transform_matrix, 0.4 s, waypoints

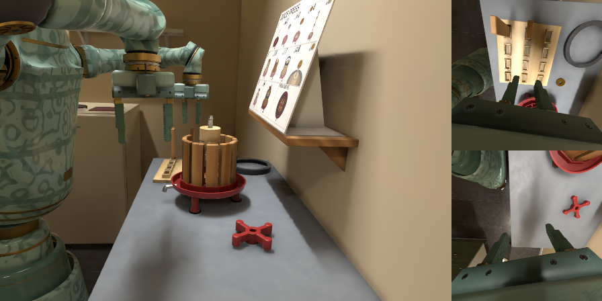R 394 -227 230, 4 -12 -99, 95 30 0, 76. L 480 240 190, 1 -1 -100, 98 -19 1, 32. Base. Camera 485 -851 362, 10 96 -24, 99 -10 4
right matrix: -0.296 0.954 0.035 0.394 0.947 0.298 -0.118 -0.227 -0.123 -0.001 -0.992 0.230; gripper: 0.076
left matrix: 0.192 0.981 0.008 0.480 0.981 -0.192 -0.009 0.240 -0.008 0.010 -1.000 0.190; gripper: 0.032
base: 0.000 0.000 0.000

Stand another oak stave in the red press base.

left matrix: 0.065 0.998 0.006 0.483 0.998 -0.065 -0.002 0.337 -0.001 0.006 -1.000 0.160
